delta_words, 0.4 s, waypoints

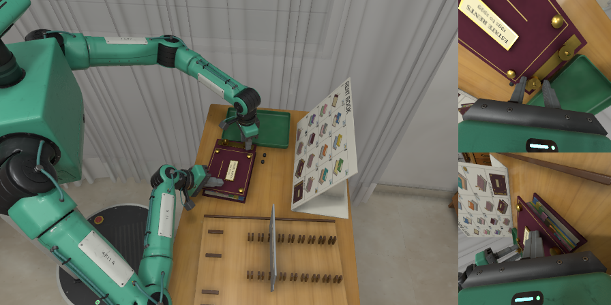R -61 949 630, 77 57 30, -53 82 -21, 0. L 38 939 800, 0 100 -1, -34 1 94, 33. Base. Camera 1014, -2 78 63, 100 3 0

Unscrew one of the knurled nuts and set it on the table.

R down 1 tipnear 1 tipleft 1 L right 0 cw 49 close 33 B500499500
